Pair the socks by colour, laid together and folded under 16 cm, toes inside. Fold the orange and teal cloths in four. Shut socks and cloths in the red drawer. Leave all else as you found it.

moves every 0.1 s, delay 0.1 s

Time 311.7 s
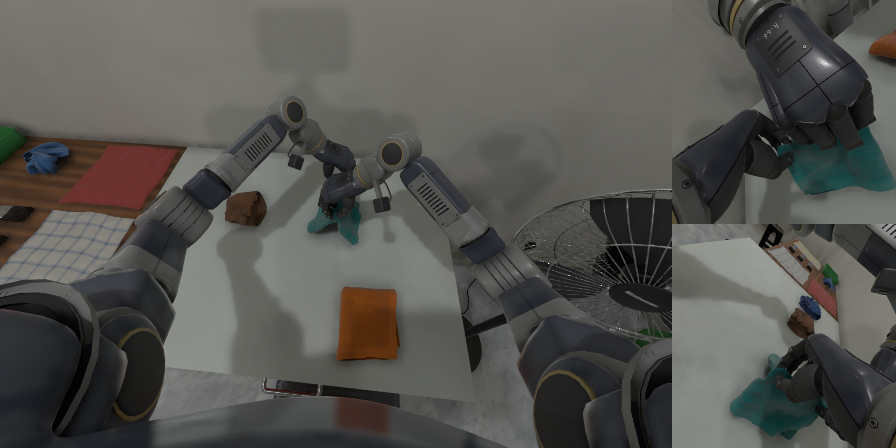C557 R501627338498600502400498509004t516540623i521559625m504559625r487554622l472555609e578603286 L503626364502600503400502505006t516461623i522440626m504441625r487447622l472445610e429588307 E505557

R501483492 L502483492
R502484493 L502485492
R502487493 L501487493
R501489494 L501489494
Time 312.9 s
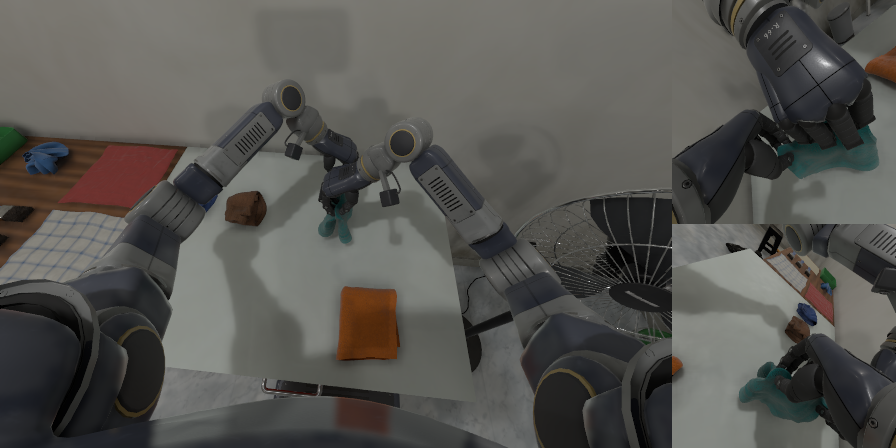C557 R502617334498600502400498509004t516540623i521559625m504559625r487554622l472555609e580600288 L503617359502600503400502505006t516461623i522440626m504441625r487447622l472445610e426585308 E505557

hold
hold
hold
hold
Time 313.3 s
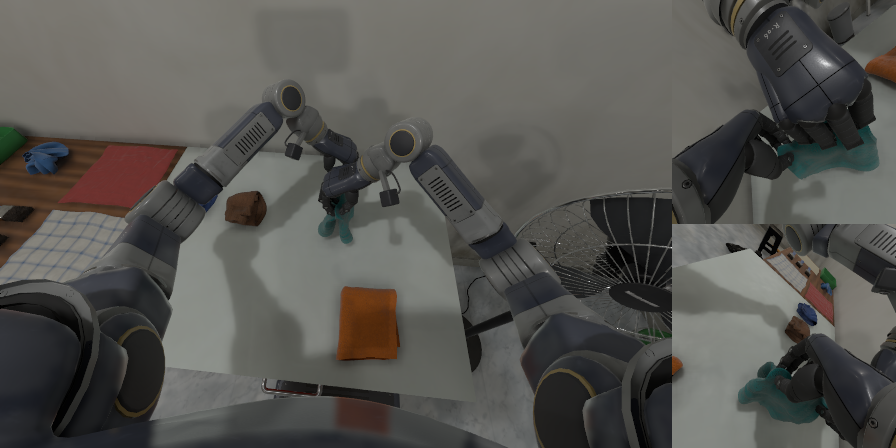C557 R502617334498600502400498509004t516540623i521559625m504559625r487554622l472555609e580600288 L503617359502600503400502505006t516461623i522440626m504441625r487447622l472445610e426585308 E505557

hold
hold
hold
hold
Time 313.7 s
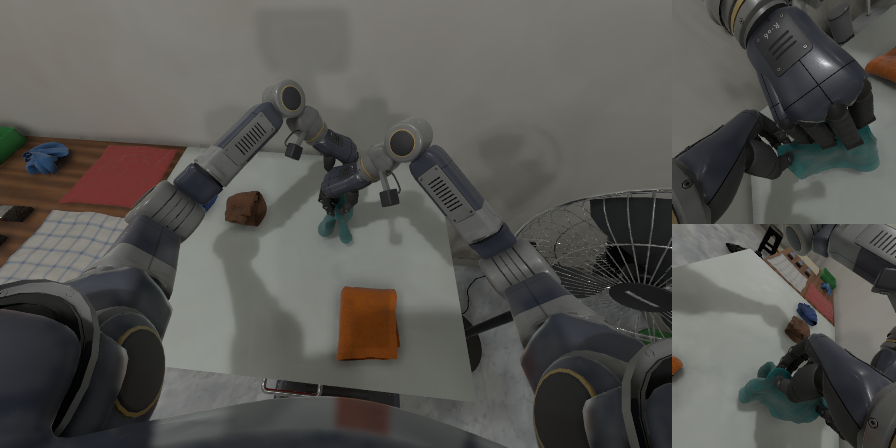C557 R502617334498600502400498509004t516540623i521559625m504559625r487554622l472555609e580600288 L503617359502600503400502505006t516461623i522440626m504441625r487447622l472445610e426585308 E505557

hold
hold
hold
hold
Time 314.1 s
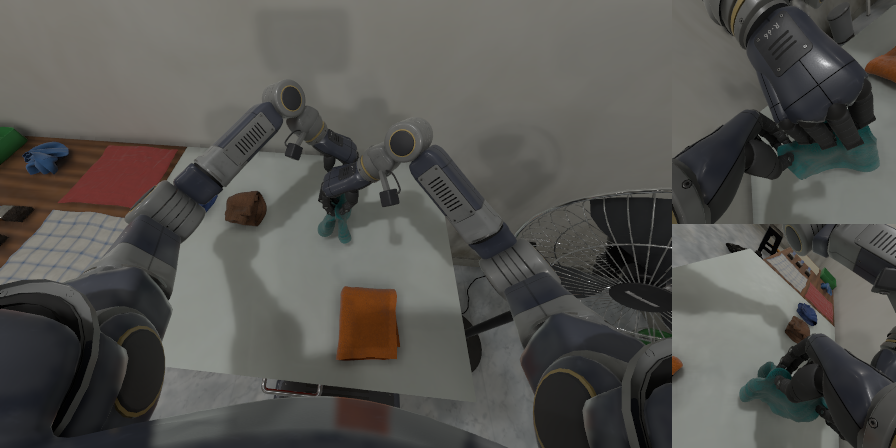C557 R502617334498600502400498509004t516540623i521559625m504559625r487554622l472555609e580600288 L503617359502600503400502505006t516461623i522440626m504441625r487447622l472445610e426585308 E505557

hold
hold
hold
hold
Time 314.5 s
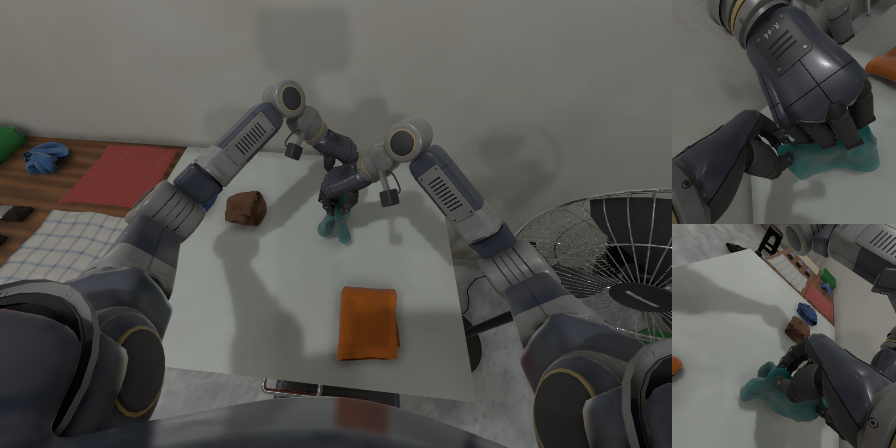C557 R502617334498600502400498509004t516540623i521559625m504559625r487554622l472555609e580600288 L503617359502600503400502505006t516461623i522440626m504441625r487447622l472445610e426585308 E505557

hold
hold
hold
hold
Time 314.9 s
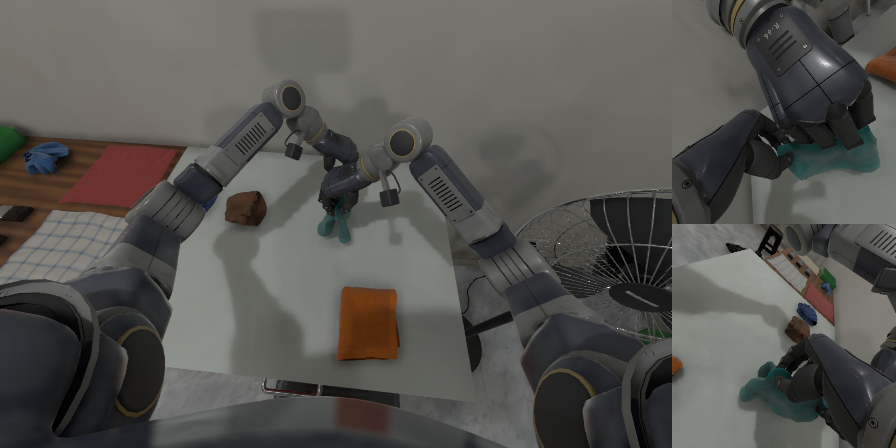C557 R502617334498600502400498509004t516540623i521559625m504559625r487554622l472555609e580600288 L503617359502600503400502505006t516461623i522440626m504441625r487447622l472445610e426585308 E505557

hold
hold
hold
hold
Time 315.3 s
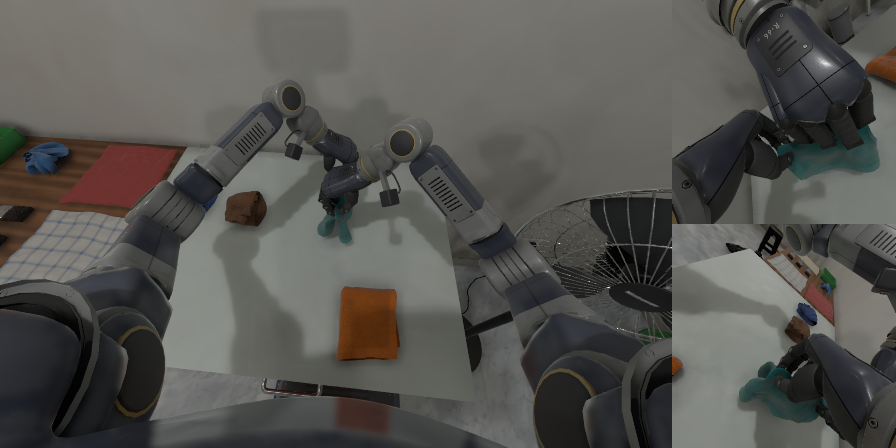C557 R502617334498600502400498509004t516540623i521559625m504559625r487554622l472555609e580600288 L503617359502600503400502505006t516461623i522440626m504441625r487447622l472445610e426585308 E505557

hold
hold
hold
hold
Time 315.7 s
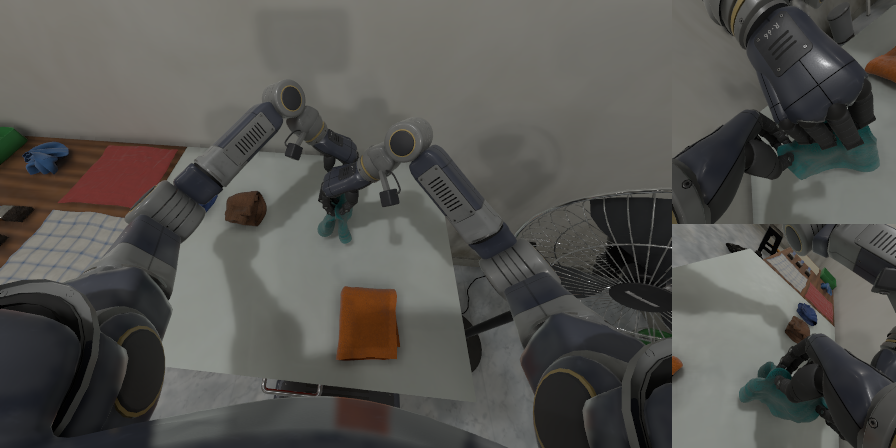C557 R502617334498600502400498509004t516540623i521559625m504559625r487554622l472555609e580600288 L503617359502600503400502505006t516461623i522440626m504441625r487447622l472445610e426585308 E505557

R500499499500500499500 L500499499500500499500
R500500498500500498500 L501500499500500497500
R500500498500500496500 L500500498500500494500
R501500497500500495500 L500501497500500491500
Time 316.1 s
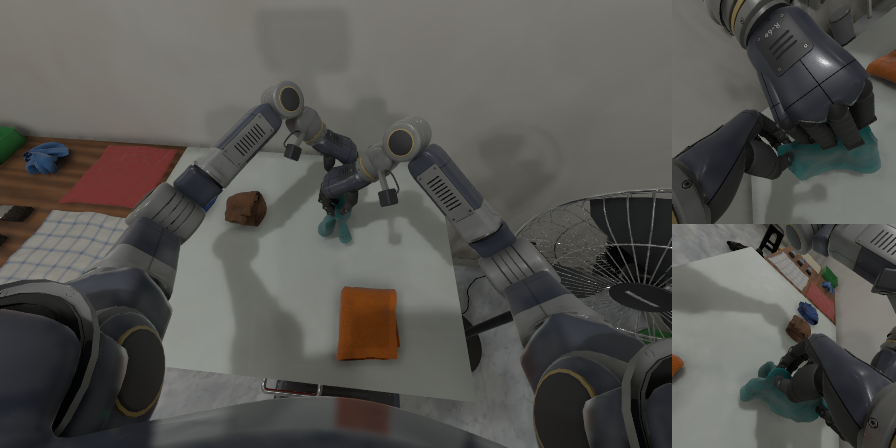C557 R502617334500600502400500509004t516540623i521559625m504559625r487554622l472555609e580599289 L504617359505600503400505505006t516461623i522440626m504441625r487447622l472445610e426586308 E505557

R501501497499500494500 L500501497499500488500
R501502496499500492500 L501502497499501487500
R502502496499500491500 L500502497499500486500
R502502496499500490500 L501502496499500484500
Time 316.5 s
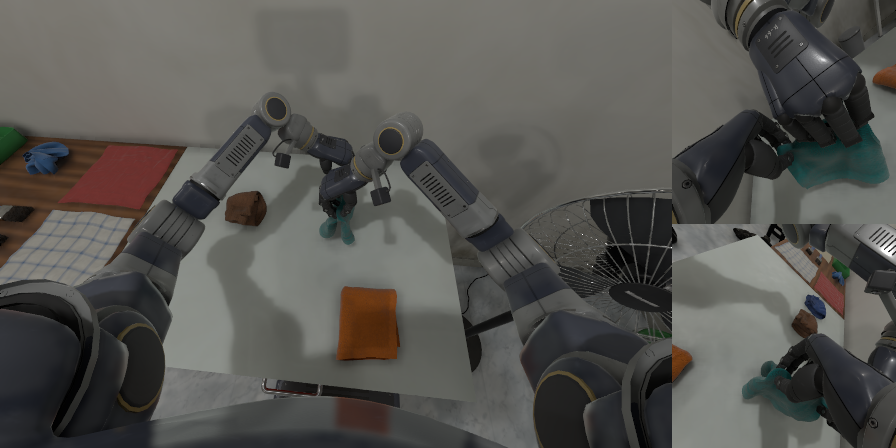C557 R503618333511599500401511509004t516540623i521559625m504559625r487554622l472555609e579597291 L505618359523597502403522505005t516461623i521441625m504441625r487447622l472445610e424592303 E505557

R502501496499500490500 L501503496498501483500e500517486
R502502496499500490500 L501504496498500483500e501516487
R503502496499500490500 L501503496499500483500
R502502496499500490500 L501503496499501484500
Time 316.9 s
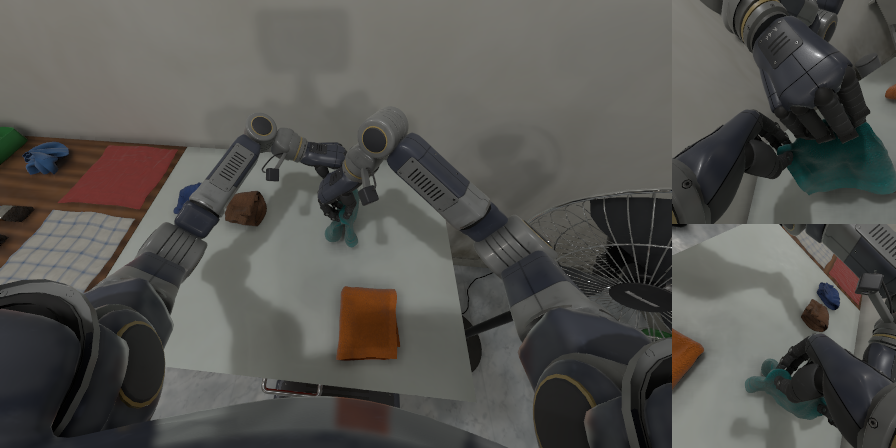C557 R504619332526597499404526508004t516540623i521558625m504558625r487554622l472555609e577592295 L506619357546589499412546504003t516459622i521441625m504442625r487447622l472445610e424601297 E505557

R502502496499500491500 L502503496498501485500
R502502496499500492500 L502503496498500486500
R502501497499500493500 L502503497499500488500
R501501497499500494500 L502502497499500490500
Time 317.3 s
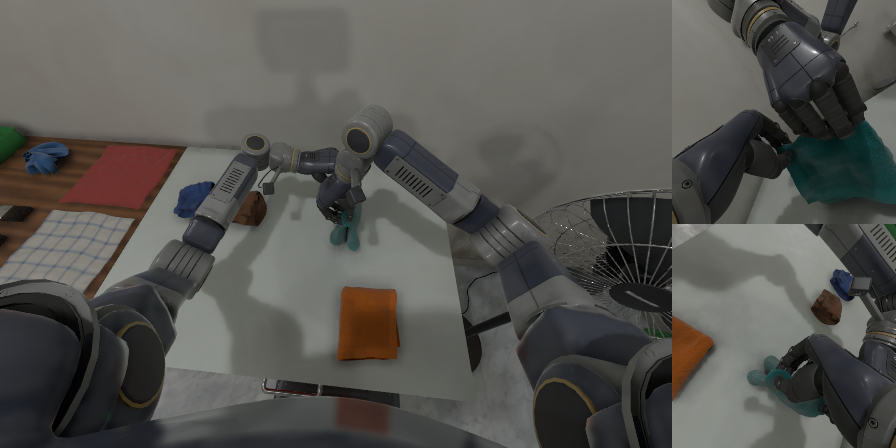C557 R506620330538592497408538508004t516540623i521558625m504558624r487554621l472555609e574589298 L507620356565576497424565504002t516459622i522441625m504442625r487447622l472445610e427607292 E505557

R501501498500500496500l501499500 L501501497499500493500
R501500498500500497500 L500501498500500496500
Rt502519492
L501499499
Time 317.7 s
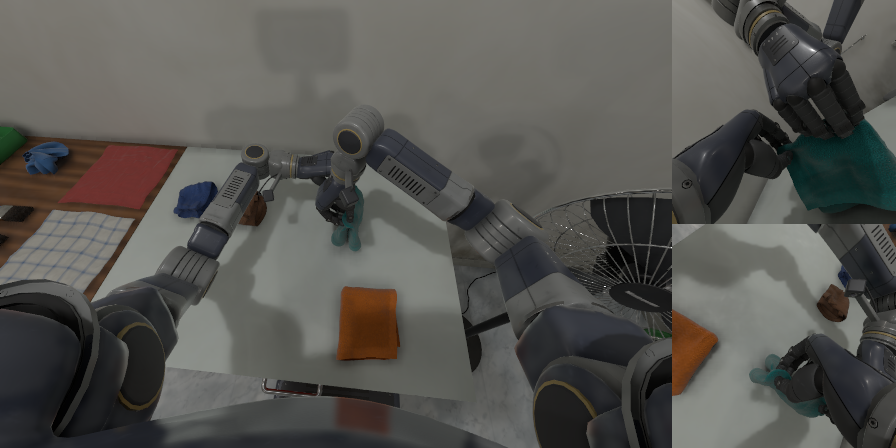C557 R506620330544590496410544507003t516540623i521558625m504558624r487554621l473555609e572587300 L508620356572570497431572503002t516458622i522441625m504442625r487447622l472445610e429609289 E505557

hold
hold
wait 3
R499501499 L499501499
R498503499 L497503499
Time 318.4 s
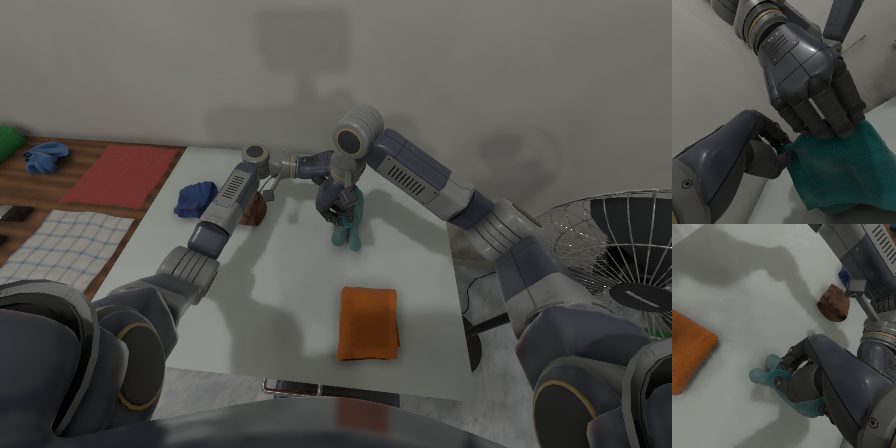C557 R506620330544590496410544507003t516540623i521558625m504558624r487554621l473554609e572587300 L508620356572570497430572503002t516458622i522441625m504442625r487447622l472445610e429609290 E505557

R495506499 L495506499
R493508500 L493507499
R492508500 L491508499
R491508500 L491508499
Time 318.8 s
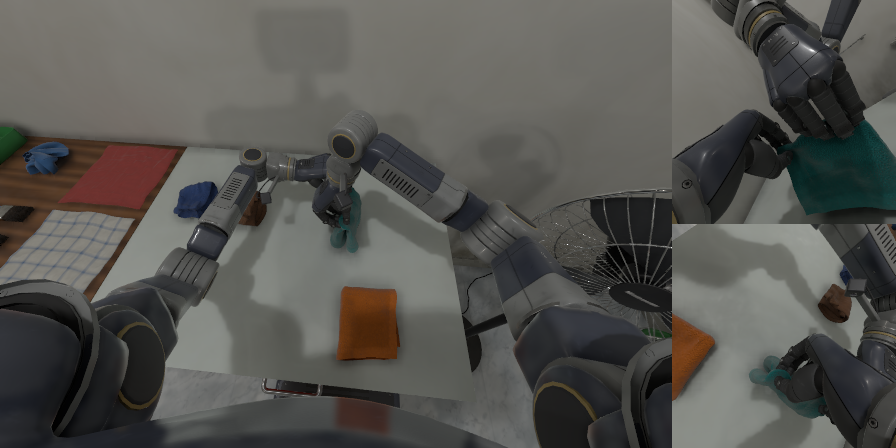C557 R504623330544590496410544507003t516540623i521558625m504558624r487554621l473554609e570588300 L505623356572570497430572503002t516458622i522441625m504442625r487447622l472445610e429610289 E505557

R490507499 L490507500
R489507500 L489507500
R487507500 L487506500
R486506500e490497503 L485506500
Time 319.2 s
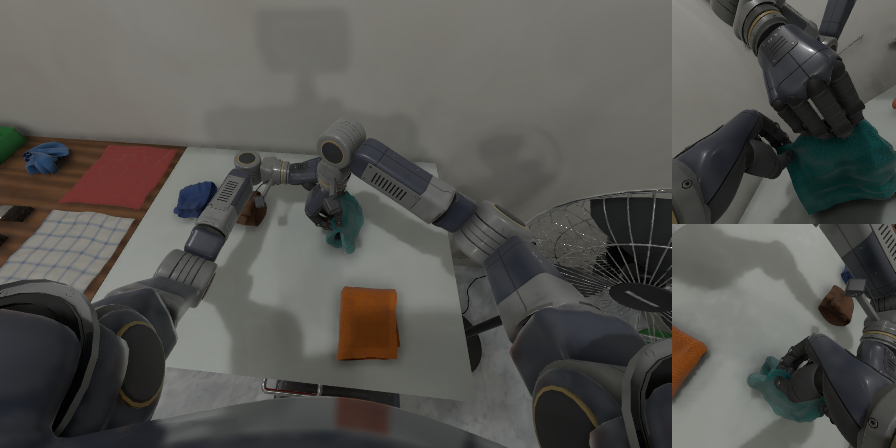C557 R499626331544590496410544507003t516540623i521558625m504558624r487554621l473554609e567589300 L500627356572570497430572503002t516458622i522441625m504442625r487447622l472445610e428610288 E505557

R485506500e489497503 L485506501
R485507500e488498503 L486507501
R486508500 L487508500
R487508501500500501500 L487508500500501501500
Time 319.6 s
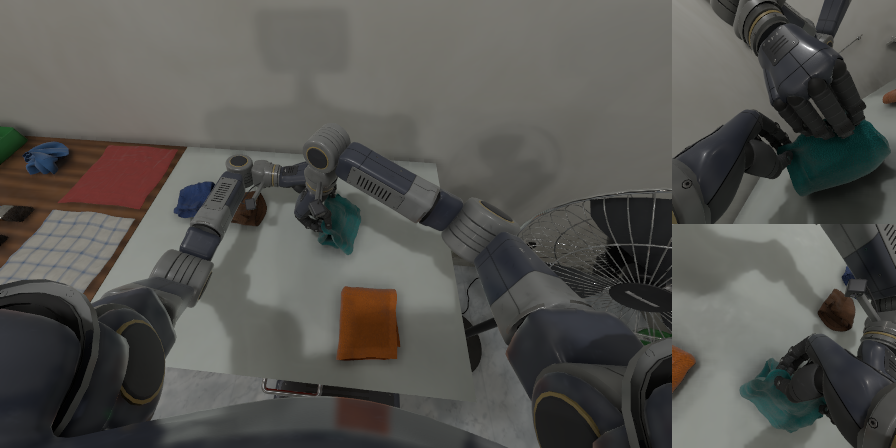C557 R492630331544590496411544507003t516540623i521558625m504558624r487554621l473554609e562588302 L494630357572570497431572503002t516458622i522441625m504442625r487447622l472445610e427610288 E505557

R487509500501500502500 L487508500500501503500
R487510500501500503500 L487509500500500504500e493494503
R488510500500500503500 L487510499500500504500
R489509500500500503500 L488509500500500504500
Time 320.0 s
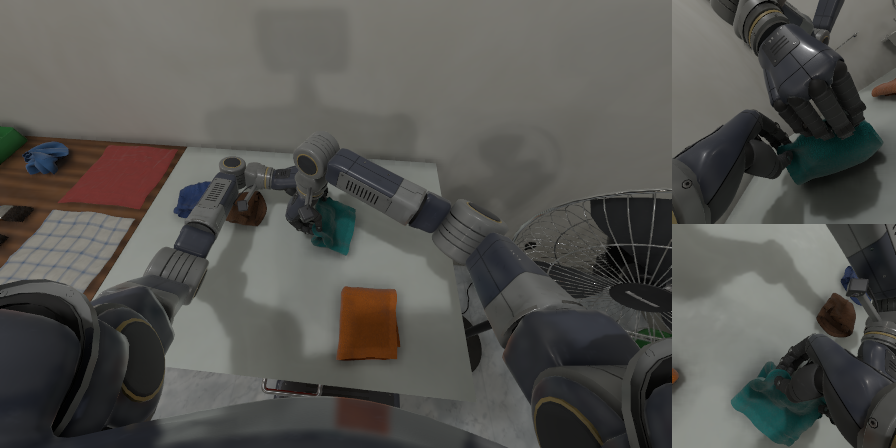C557 R486634332541591497409541508003t516540623i521558625m504558624r487554621l473554609e558589301 L488634357569572496428569504002t516458622i522441625m504442625r487447622l472445610e425608289 E505557

R490509500501500503500 L489509500500500505500
R490509500501500503500 L491508500501500505500
R491508499501500504500r500499500 L492507500501500506500
R492507499501500505500 L492507499501500507500
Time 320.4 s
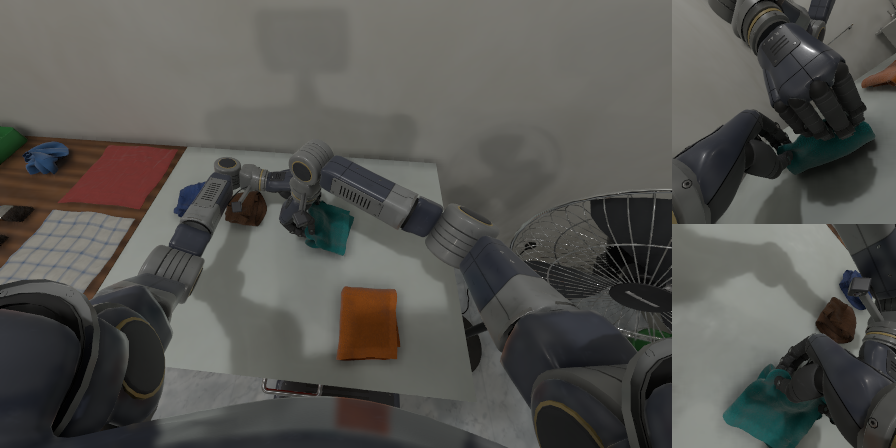C557 R481639332537593497408538508003t516540623i521558625m504558624r487554621l473554609e555591301 L483639358564577497423564504002t516459622i522441625m504442625r487447622l472445610e423607289 E505557

R492507500500500505500 L492507499501500507500
R492508500500500506500 L492507500500500508500
R492508500501500506500 L492506500500500509500
R493507500501500506500 L494506500501500509500
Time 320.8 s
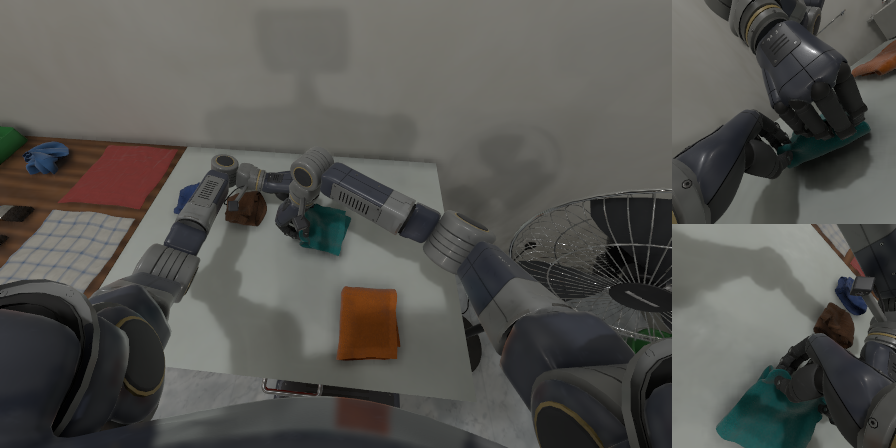C557 R477642332530595497405530508003t516540623i521558625m504558625r487553622l473554609e554593299 L478642358555584497416555504002t516459622i522441625m504442625r487447622l472445610e421606289 E505557

R495505499501500506500i499488496 L495505499501500509500
R496505499501500505500 L496504499501500508500
R497503499500500504500m500493498 L497503499500500506500t502483493
R498502499500500503500 L498501499500500503500
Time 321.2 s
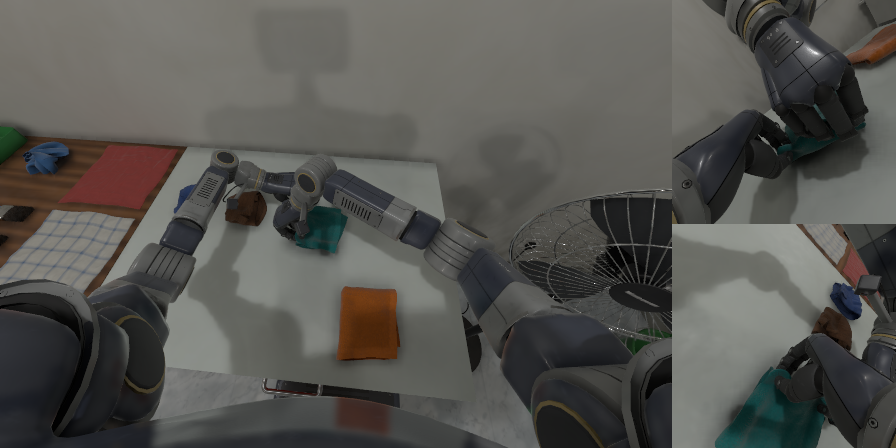C557 R474645333522597499403523508003t516540623i520558625m504558625r487553622l473554609e555596297 L476645358544590498410544505002t516459622i521442625m504442625r487447622l472445610e420605289 E505557

Ri500487495 L500500499500500502500l500501500
Rt502519492r501499500l500499500 L501500499
Rm501493497
Rr500499500
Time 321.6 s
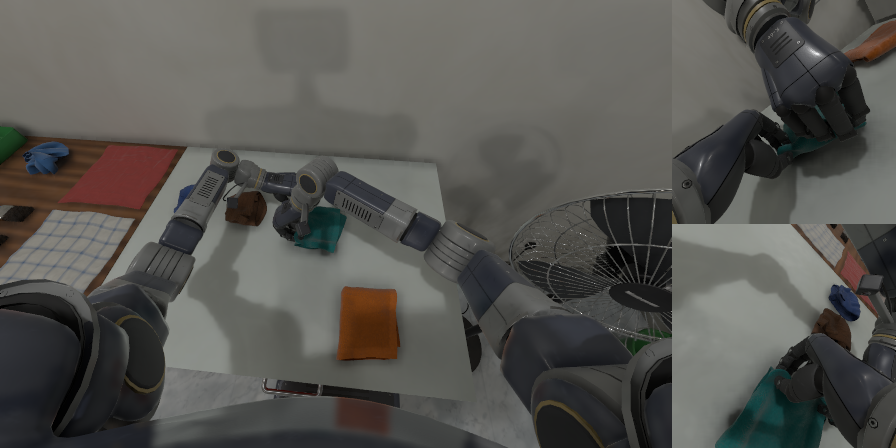C557 R474645333521598498402521508003t516540623i521558625m503558625r488553622l473554609e555597296 L475646358542591498409542504002t516459623i522442625m504442625r487447622l472446610e419605289 E505557

hold
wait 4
R500501499500500502500t501517493i499489496m501494497l500501500 L501500498500500503500t502485494i499512496m501505498l500499500
R500502499500500503500t500509497i499493498m500497499r500503500l500504500 L501500498501500506500t501493498i499507498m500503499r500497500l500497500
R500502499501501504500t499499501i499499500m500500499r500506500l500506500 L501500499501500508500t500503501i499502500m500500501r500494500l500494500
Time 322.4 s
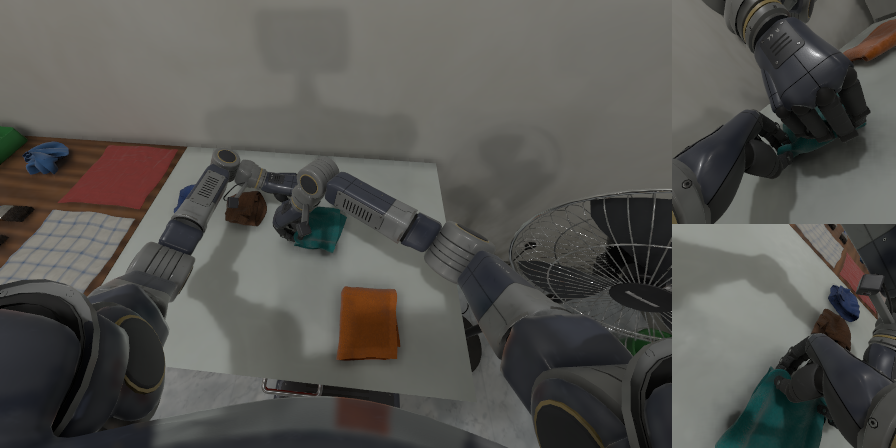C557 R473646333519598498402519508003t516540623i521558625m504558625r487552622l473554609e556598296 L475646358539592498408539505003t516459623i522442625m504442625r487447622l472445609e419605289 E505557

R500501499501501505500t499492501i500503500m500504500r500508500l500508500 L500500500501500508500t499509502i500496500m500496501r500492499l500492500
R499501499500500504500t499483501i500513500m500513500r500515500l500512500 L500500499500500507500t499519501i500487500m500486500r501489499l499487500
R499501500500500503500t500481500i500515499m500515500 L499500499500500506500t500518500i500485499m500485499l499488500
R498500500500500502500t500484500i500509500m500508500r500509500l500509500 L499499499501500505500t500509500i499487499m500492500r500491501l501491500e496495503
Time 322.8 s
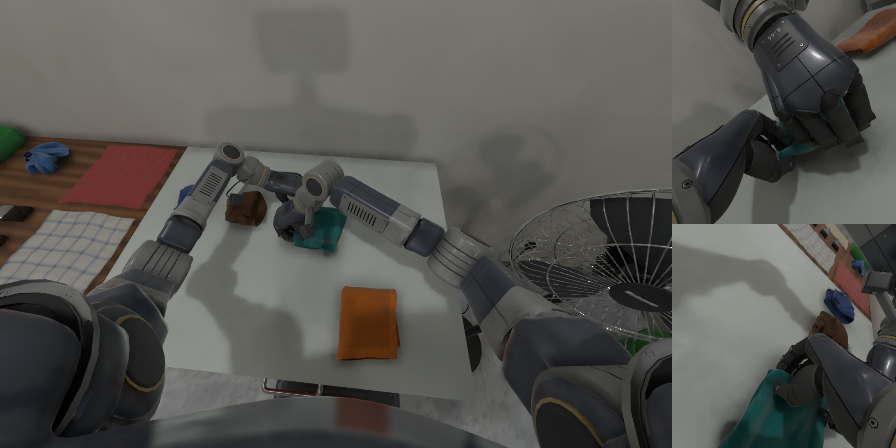C557 R472646333513599499401513509023t515529624i521566626m504567625r487565622l473566609e557600294 L474646358529596498404529505025t515473625i521434625m504433625r488436621l472433610e418604290 E505557

R498499499500500502500t500490499i500502500m500501500 L499499499501500504500t500501500i499492499m500499500
R497499499500500502500i500498500 L498499499500500504500
R498499499500500502500t500498500 L498499499500500503500i500499500
R499499499t500501500l500501500 L498499499500500502500i501501501
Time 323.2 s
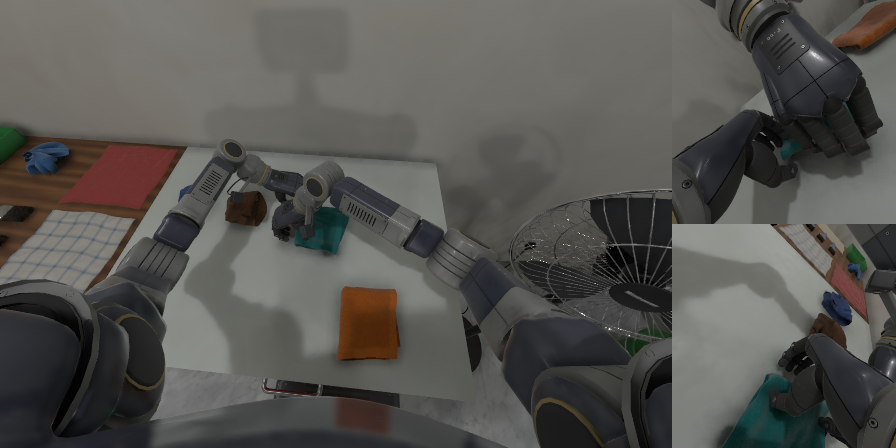C557 R471647333511599499401511509040t515516624i521571625m504571625r487571622l473572609e557600294 L473646358523597499403523505036t515477624i520424624m504429625r488430622l473427610e417603290 E505557

R499499499501500502500t500500501i500506500m500506500r500506500l500507500 L498499499500500502500t500505500i501498501m500495500r500493500l500494500
R500496498501501502500 L497496499500498502500i500499501
R502491498501502502500 L496493499500496502500
R502485497500503502500t501501500m500501500 L495489498500494502500t500502500i500501500
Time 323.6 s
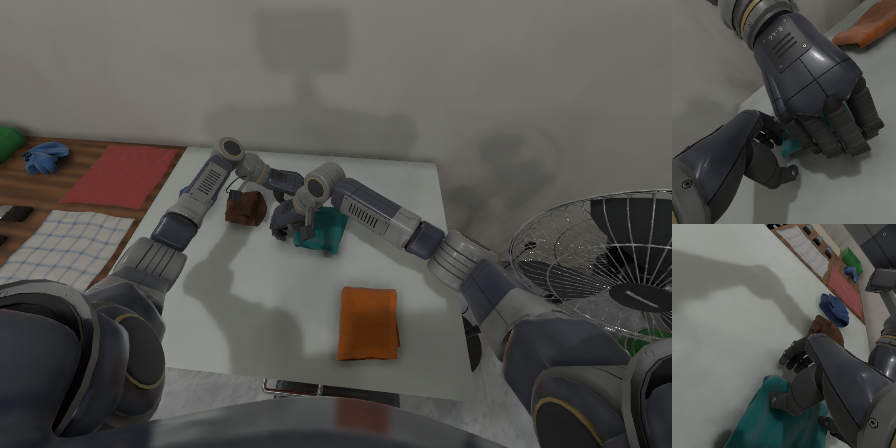C557 R470645333508600499401508510045t515516624i521576625m504576625r487576622l473578609e557601293 L471645359520598499402520503043t515481624i521422625m504424625r488424622l473422610e416602290 E505557

R503481497500505502500e508497502 L495484498500492501500
R504480497501506503500t500501500 L494481498500490501500i500501500
R505481496501506503500t500501500 L494480498500490501500
R508482493500508504500 L495481498500490501500
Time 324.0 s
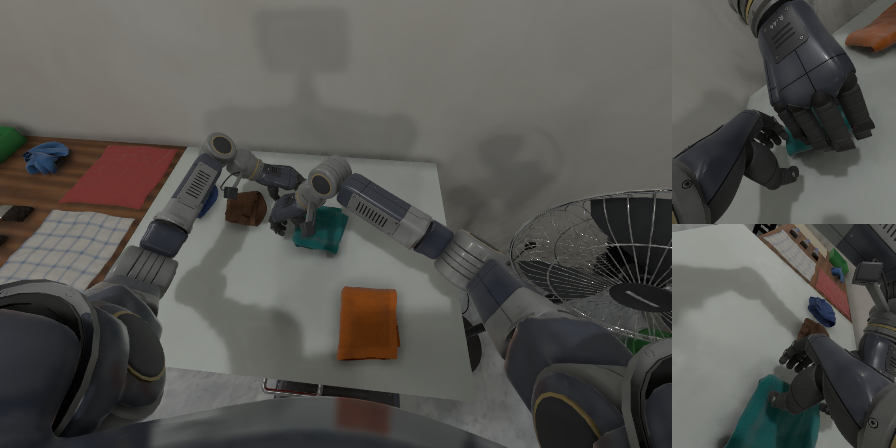C557 R471638332504600500402504517045t515517624i521576625m504576625r487577622l473579609e561601293 L469639358518598501402518490044t515482624i521423625m504424625r488423622l473421610e413603286 E505557

R512483492501510505500 L496483498500491501500
R514486492501509504500 L497487498500493501500
R513490493501507503500 L498491498500496500500
R508495495500504502500 L499495499500498500500
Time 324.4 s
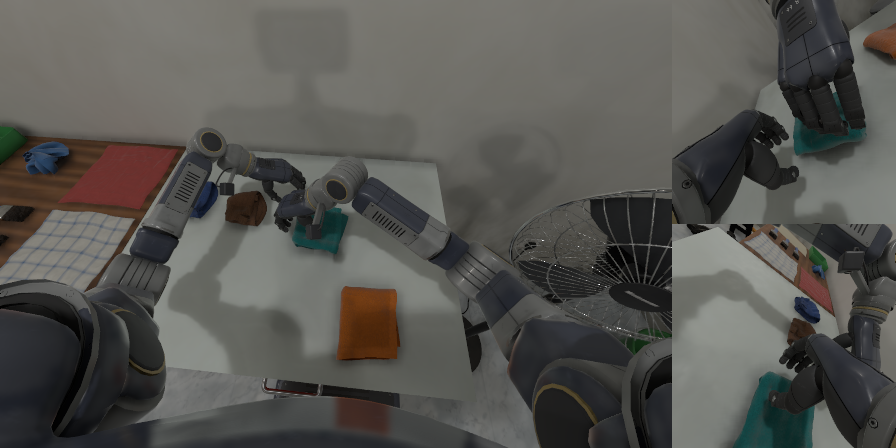C557 R476631329498600501405498530045t515517624i521576625m504576625r487577622l473579609e567604289 L467632358517599503404517479044t515482624i521424626m504424625r488423622l473421610e410604283 E505557

R503498498500502501500
hold
L501500499
R501500499t500501500r500499500l500499500
R501500499500499499500t500506500i500497500m500498500 L497498499501499500500
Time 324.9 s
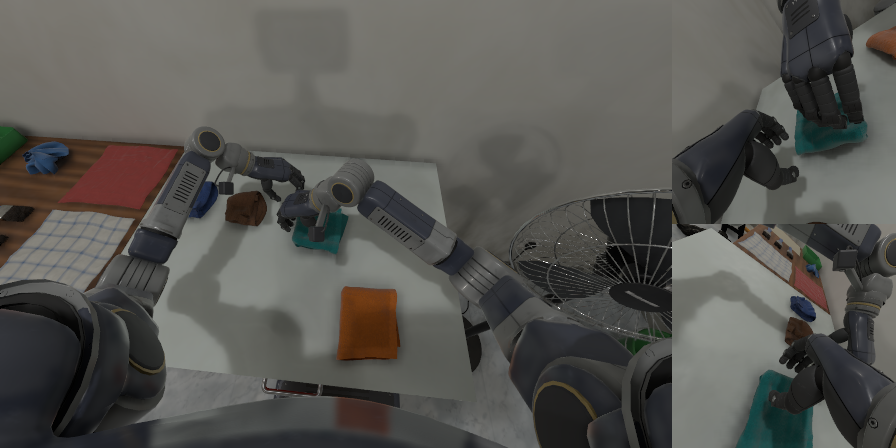C557 R477630329496600501406496533045t515517624i521576625m504576625r487577622l473579609e568606287 L466632358517599504404517478044t515482624i521424626m504424625r488423622l473421610e410604283 E505557

R501500500t500501500i500499500m500499500 L493496499501497500500e495498496
R500500501500498499500 L486494498500495499500
R499500502500498498500 L481493498500494498500
R499500503500498497500 L478492498501493498500
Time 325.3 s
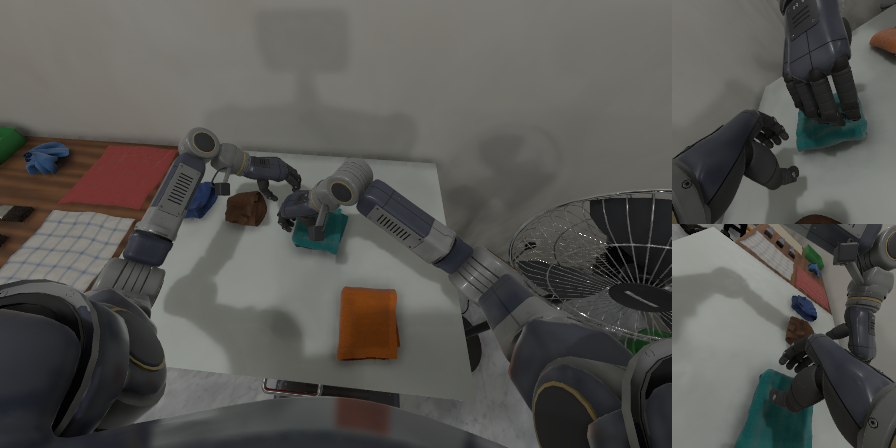C557 R477631329498600501405497531041t515519624i521575625m504575625r487576622l473578609e568605288 L463631358517598505405518474044t515482624i521424626m504424625r488423622l473421610e408604281 E505557

R500500504500497497500 L476490497501491498500
R500500504500497497500 L476490496501490498500
R499499504500497497500 L479491495501490498500
R499500505500497497500 L483492494501490498500
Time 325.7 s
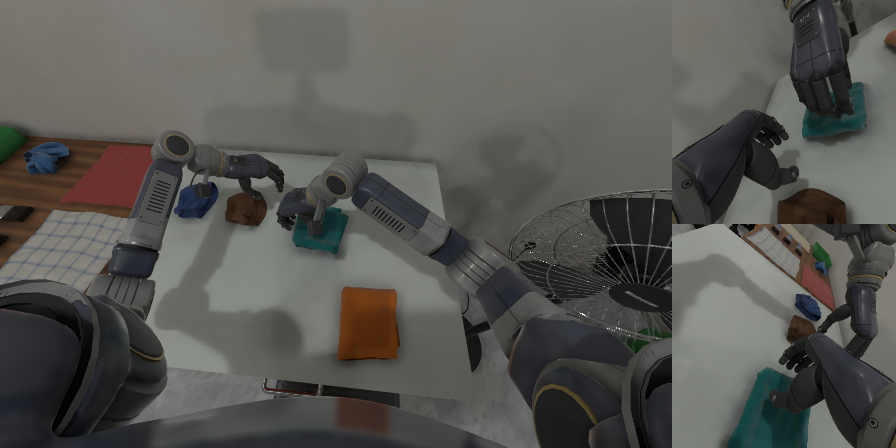C557 R477631331502600501404502527042t515518624i521575625m504575625r487576622l473578609e566602291 L453627357520598509410522462044t515482624i521424626m504424625r488423622l473421610e406606274 E505557

R499502506500497497500 L487493494501490498500t500496500i500504500m500504500r500504500l500502500
R498504506500496497500 L493494492501491498500t501494500i500503500m500501500l500504500e499506485
R498505508501496496500 L496495490501491498500t500497500i500503500m500503500l500501500
R497505509501496496500 L497496489502490498500t500494499i500504500l500502500
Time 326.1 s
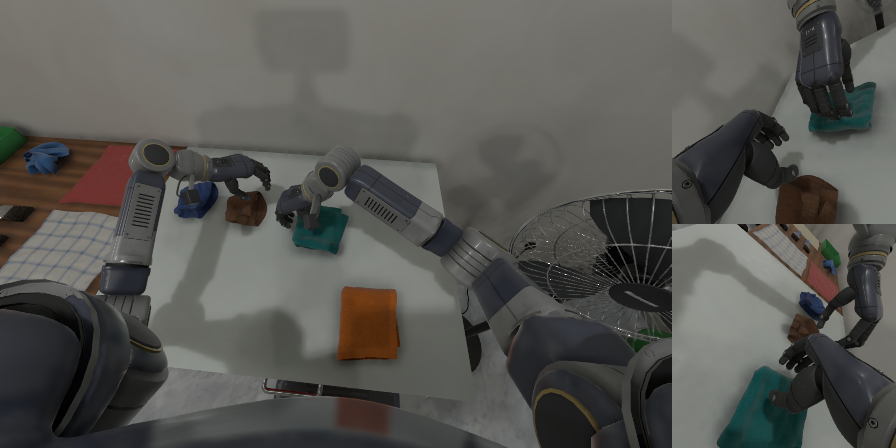C557 R476632334507600501403507522042t515518624i521575625m504575625r487576622l473578609e563599294 L447624355521597513417525450038t515479625i521426626m504426625r488426622l473423610e405609267 E505557

R497506509501495496500 L497496488502489498500t500501500i500501500
R496507509501495496500 L497497486503488498500
R496508509501496496500 L496497485503488498500
R497508509501496496500 L496497485503488498500
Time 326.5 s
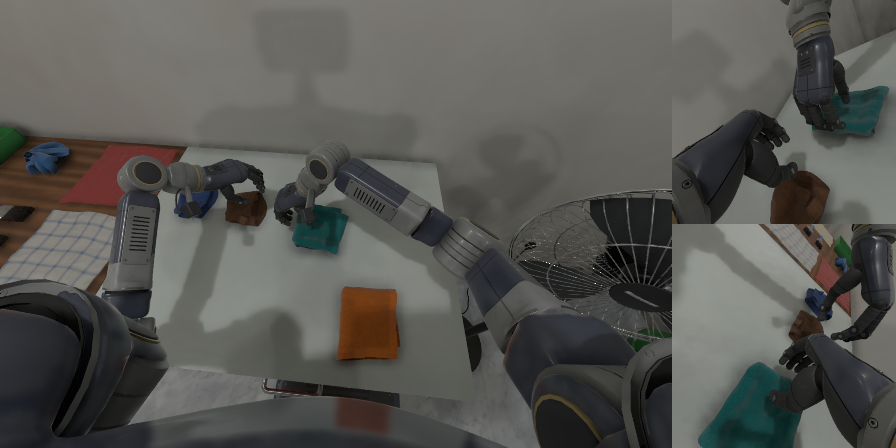C557 R474635339514599502402513515042t515518624i521575625m504575625r487576622l473578609e559595297 L445623350522596520428530437035t515478624i521428626m504428625r488427622l473425610e410615257 E505557

R497508508501496496500 L497497485503488498500
R497508507501497497500 L497497485504487497500
R498508505501498498500 L497497485504487497500
R499507503501498498500 L497497484504488498500
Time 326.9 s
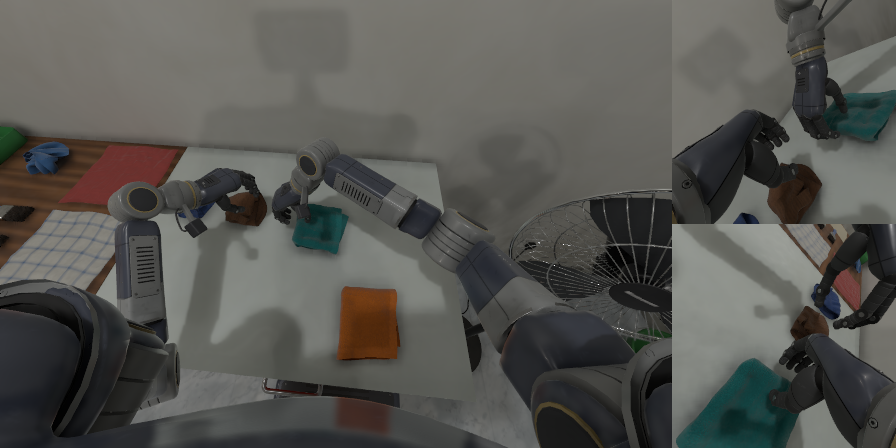C557 R473639343519598504402519510042t515518624i521575625m504575625r487576622l473578609e553593300 L443622345521593529442536427036t515479624i521428626m504428625r488427622l473425610e422623247 E505557

R500507502 L497497485503488498500
R500507501 L497497486503488498500
R501507500500500500500 L497497486504488498500
R501507499 L498497486503489498500
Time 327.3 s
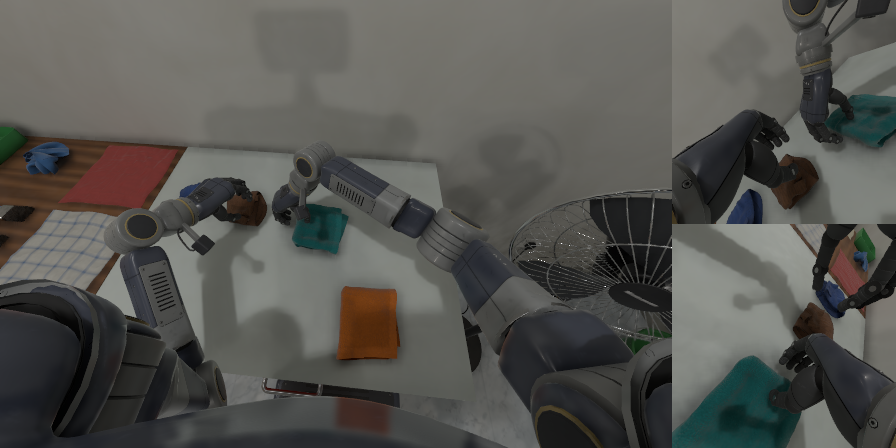C557 R472643344521598505403521509042t515518624i521575625m504575625r487576622l473578609e551592300 L441620339518591538458542419036t515479624i521428626m504428625r488427622l473425610e442628241 E505557

R501508498 L498498487503491499500e544497497
R501508498500500499500 L498499489503492499500
R500507499 L499499490502492499500
R500506499 L498499491502493499500
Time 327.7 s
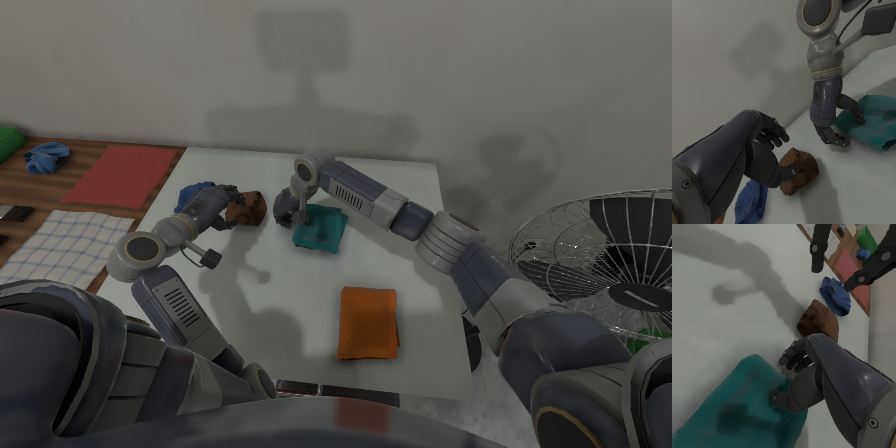C557 R472646344522597505403521508042t515518624i521575625m504575625r487576622l473578609e550593299 L440620334514588545472547417036t515479624i521428626m504428625r488427622l473425610e463626240 E505557

R500505499 L499499492501495499500
R501504499 L500499495501497499500e508498496
R501502499 L500499497501498500500e502499495
Le501500497
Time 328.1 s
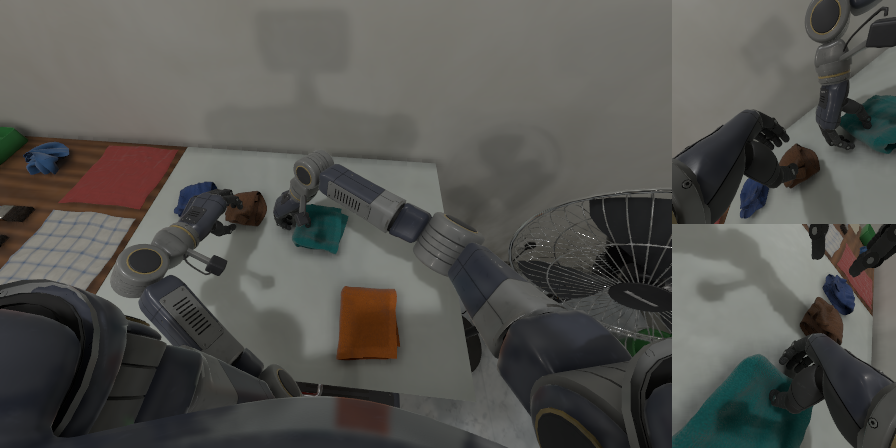C557 R472648344522597505403522508042t515518624i521575625m504575625r487576622l473578609e550594299 L439619332511587548480550416036t515479624i521428626m504428625r488427622l473425610e472624239 E505557

hold
L500500499
hold
Rr500497500l500497500
R501502499500500498500t500505500i500498500m500498500r500494500l500494500
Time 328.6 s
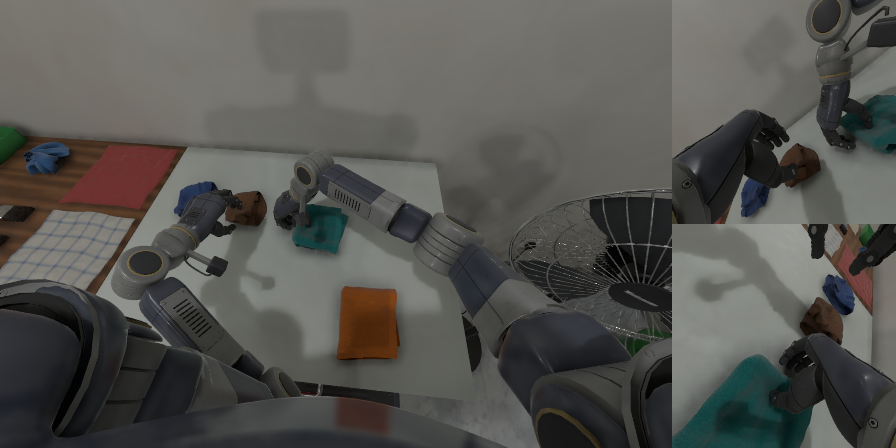C557 R472648344522597505403521508042t515518624i521575625m504575625r487576622l473578609e550594299 L438619331511587549480550416036t515479624i521428626m504428625r488427622l473425610e473624238 E505557

R502502499500500497500t501511498i500495499m500497499
R503502499500500496500t501519496i500490499m500494499r500496500l500496500e497494504
R504502499500500495500t501519495i500490498m500494498r500497500l500497500
R503501499499500495500t502518495i500491498m500494499r500497500l500497500 L501499499
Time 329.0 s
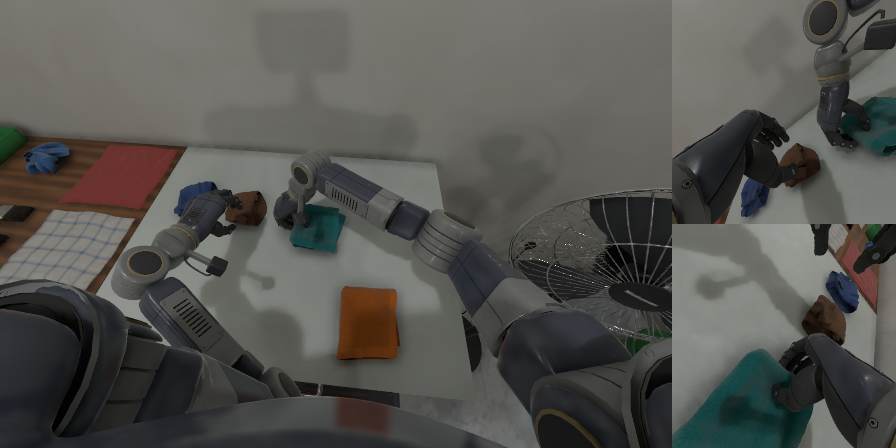C557 R473649344526596505404526508024t515530622i521568624m504571625r487570622l472572609e549593300 L438619331511587549480550416036t515479624i521428626m504428625r488427622l473425610e473624238 E505557

R503500499499500495500t502516495i500491498m500493499r500496500l500496500
R502500498500500495500r500496500l500496500
R502501498500500494500t501511497i500492499m500495500r500496500l500496500
R502502499499500493500t501512496i499492498m500495499r500496500l500496500
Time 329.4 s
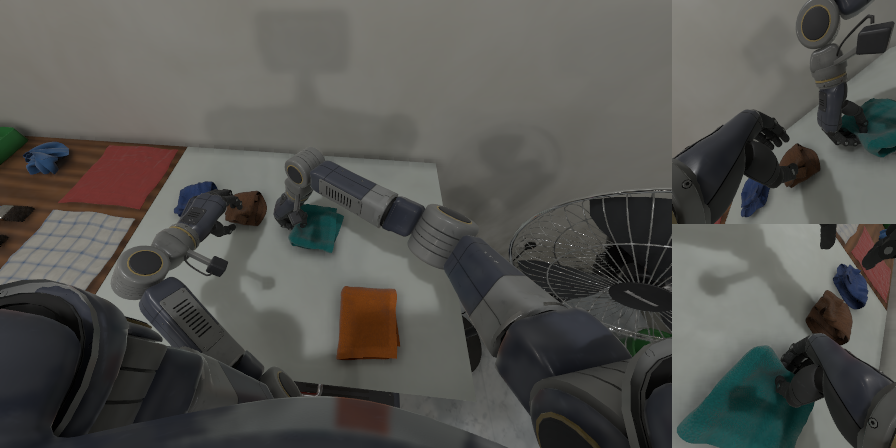C557 R474649344534594504406533508009t516540620i521562623m504564624r487565622l472567609e546590301 L439619331511587549480550416036t515479624i521428626m504428625r488427622l473425610e473624238 E505557

R503502499499500492500i499491498r500496500l500496500
R504501499499500493500t501513495i499490497m501495499r500496500l500496500
R504501499500500493500
R504501499500500494500t502514495i500490497m500495499r500498500
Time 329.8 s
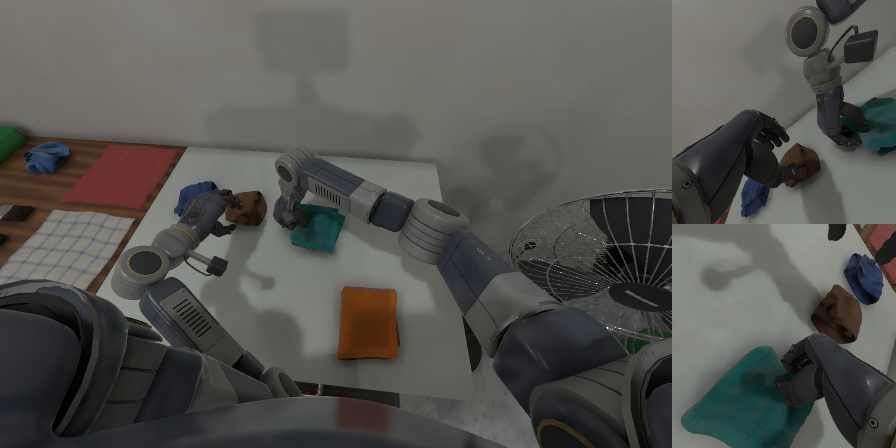C557 R475649344543590503410543508007t516540621i520561624m504561624r487560622l472562609e542587302 L439619331511587549480550416036t515479624i521428626m504428625r488427622l473425610e473624238 E505557

R503500498500500495500t502515494i500489497r500498500l500499500
R503499498499500496500m500495499l500499500
R502499499500500497500t502516494r500498500l500498500
Ri500489497m500495499
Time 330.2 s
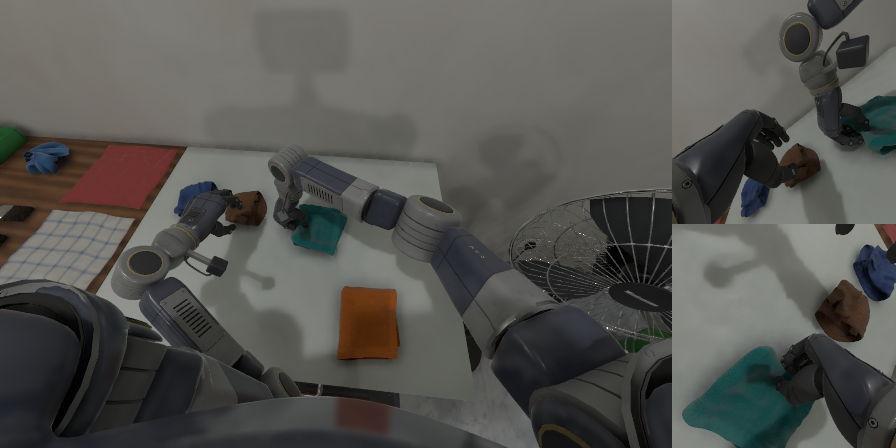C557 R476649344549587503413549507006t516539622i521561624m504560624r487558622l472560609e538585302 L439619331511587549480550416036t515479624i521428626m504428625r488427622l473425610e473624238 E505557

Rt502517493i500488496m500495498r500498500
Rt502518493m500494498l500498500
Ri499487496
hold
Rm501494498r500499500
Rt502519492m501493498l501499500
Rr500498500
Ri499487496
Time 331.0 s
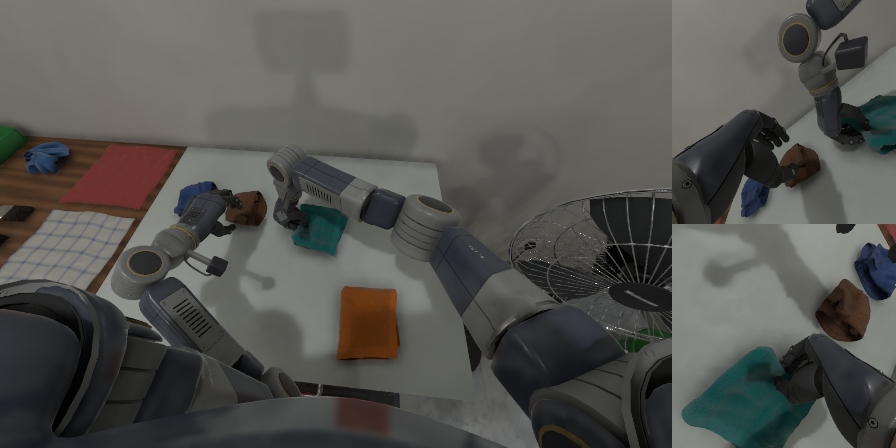C557 R476648344550586503414550507005t516539623i521560625m504559625r487555622l473557609e537585302 L439619331511587549480550416036t515479624i521428626m504428625r488427622l473425610e473624238 E505557

R502498499l500499500
R503495498i500486495
R503491498t502521491i500486495m500493497
R504486498
R504482498r500499500
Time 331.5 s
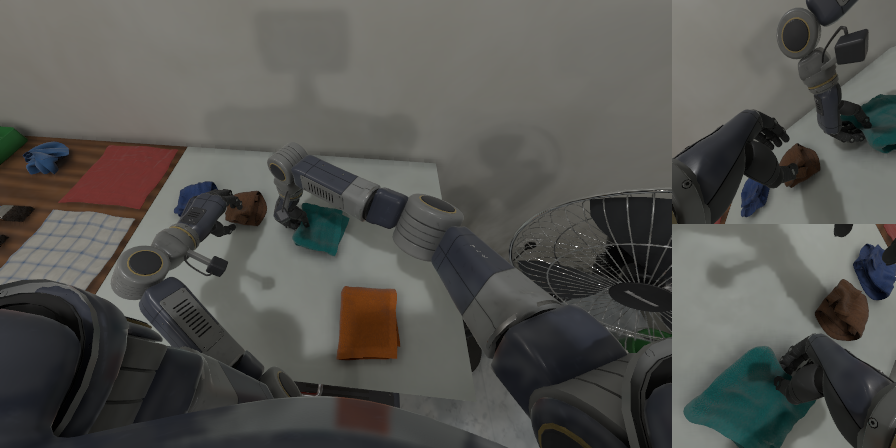C557 R477647344550586503414550507005t517539623i522560625m504558625r487554622l473556609e539585302 L439619331511587549480550416036t515479624i521428626m504428625r488427622l473425610e473624238 E505557

R505482498l500499500
R504484498
R503487499
R502492499
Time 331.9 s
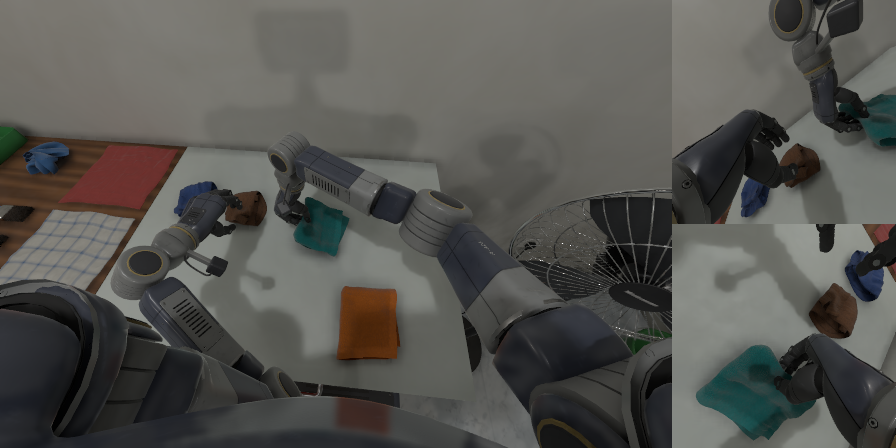C557 R478640343550587503414550508005t516539623i521560625m504558625r487554622l472555609e542583304 L439619331511587549480550416036t515479624i521428626m504428625r488427622l473425610e473624238 E505557

hold
hold
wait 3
R502497498
R503494498
